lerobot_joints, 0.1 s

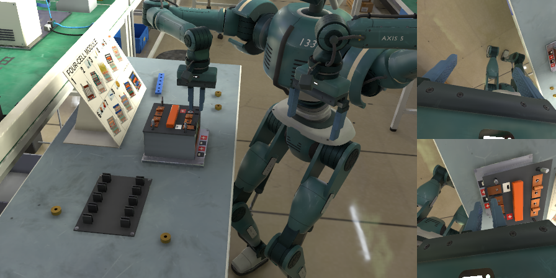R joints 95 45 -86 127 -83 93 38, 342 -140 192, 1 1 -100, 70 -71 0, 19. L joints -14 127 38 122 130 -86 48, 328 257 330, 0 0 -100, 0 -100 0, 110. Torso joints 383. Base. Camera 1037 704 824, -55 -62 -57, -76 64 4
{"right_j1.pos": 94.8, "right_j2.pos": 45.3, "right_j3.pos": -86.3, "right_j4.pos": 127.4, "right_j5.pos": -83.5, "right_j6.pos": 93.0, "right_j7.pos": 38.0, "right_grip.pos": 17, "left_j1.pos": -14.3, "left_j2.pos": 127.4, "left_j3.pos": 38.0, "left_j4.pos": 121.7, "left_j5.pos": 130.5, "left_j6.pos": -85.8, "left_j7.pos": 47.6, "left_grip.pos": 100, "t1.pos": 383.3, "forward.pos": 0.0, "left.pos": 0.0, "turn_left.pos": 0.0}

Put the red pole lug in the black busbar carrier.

{"right_j1.pos": 95.7, "right_j2.pos": 45.2, "right_j3.pos": -85.5, "right_j4.pos": 126.9, "right_j5.pos": -82.0, "right_j6.pos": 93.9, "right_j7.pos": 37.8, "right_grip.pos": 17, "left_j1.pos": -14.3, "left_j2.pos": 127.5, "left_j3.pos": 38.0, "left_j4.pos": 121.7, "left_j5.pos": 130.5, "left_j6.pos": -85.8, "left_j7.pos": 47.6, "left_grip.pos": 100, "t1.pos": 383.3, "forward.pos": 0.0, "left.pos": 0.0, "turn_left.pos": 0.0}
